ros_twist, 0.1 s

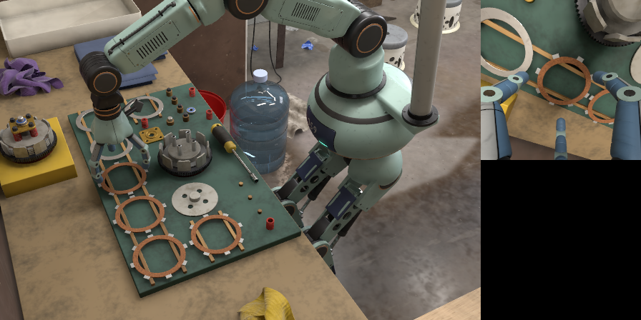R 627 8 75, 0 0 -100, 2 100 0, 111, tips 0 -63 147, 55 31 147, -55 32 147. Base. Camera 785 989 940, -33 -67 -67, -90 44 0

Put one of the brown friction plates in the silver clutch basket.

twist: {linear: {x: -0.012, y: 0.011, z: -0.076}, angular: {x: 0.00, y: 0.00, z: 0.00}}
gripper: {position: 0.111}
thumb: {thumb_x: 0.000, thumb_y: 0.000, thumb_z: 0.000}
index: {index_x: 0.000, index_y: 0.000, index_z: 0.000}
middle: {middle_x: 0.000, middle_y: 0.000, middle_z: 0.000}
cmd_vel: {linear: {x: 0.000, y: 0.000}, angular: {z: 0.00}}
